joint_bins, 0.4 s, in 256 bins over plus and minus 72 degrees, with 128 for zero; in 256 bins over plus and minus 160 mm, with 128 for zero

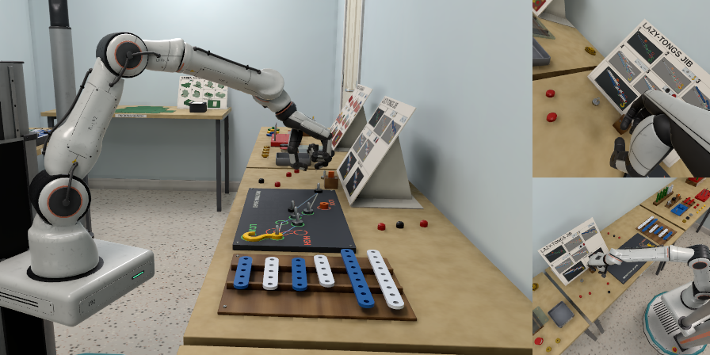R joints -57 21 86 -32 43 20, 474 578 45, 4 2 -100, 79 61 4, 8, tips 24 46 155, 25 88 157, 9 62 105, -14 57 94, -30 56 84. Torso joints 300. Base. Camera 937 -797 372, -40 89 -24, 91 41 1

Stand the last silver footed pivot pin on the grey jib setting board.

128 151 96 155 132 84 13 128 128 128 128 128 128 128 128 128 128 128 128 128 128 128 128 128 128 128
